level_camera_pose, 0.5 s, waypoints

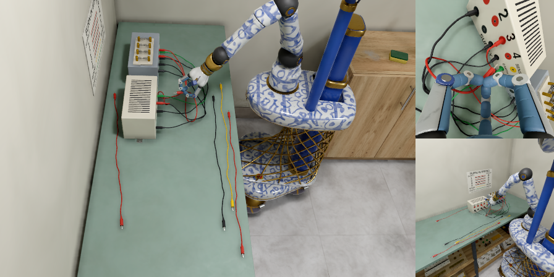R -16 1267 1350, -61 79 -9, -50 -30 81, 1, tips 0 -11 133, 5 2 130, -7 7 132. Base. Camera 1397, 6 76 65, 100 -7 0
R496817587439579491450470581001t500500500i500500500m500500500 B500500500

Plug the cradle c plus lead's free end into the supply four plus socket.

R482825590437578497457469585000t500507496i496498497m507493494
